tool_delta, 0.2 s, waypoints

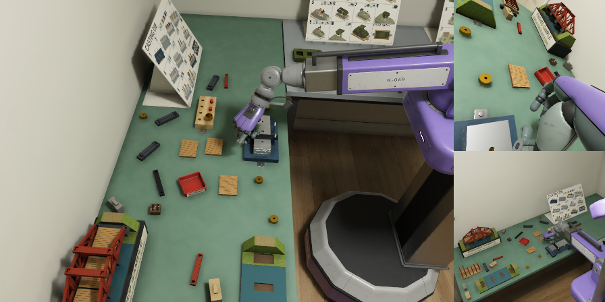R 91 901 839, 1 100 2, -69 2 -72, 10, tips 17 27 104, 18 68 105, 6 36 86, -8 31 78, -19 32 70. Base. Camera 975, 1 75 66, 100 -2 0

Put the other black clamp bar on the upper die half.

R500502501500500500499t500500500i500500500m500500500r500500500l500500500 B588568497
